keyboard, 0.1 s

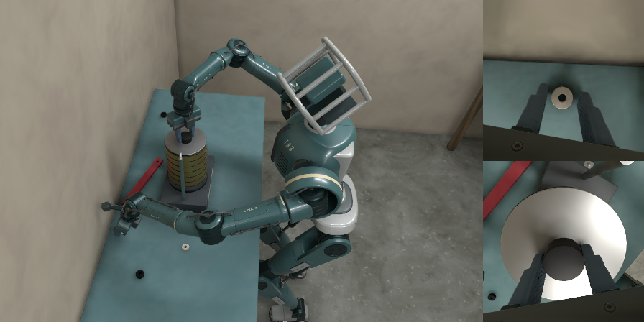R -147 1080 1096, 0 100 0, 80 0 60, 43. L -376 1331 859, -42 90 10, 24 0 97, 36. Base. Camera 1353, 4 74 67, 100 -5 0

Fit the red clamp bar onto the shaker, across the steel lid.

R> f1 s1 x10 L> f1
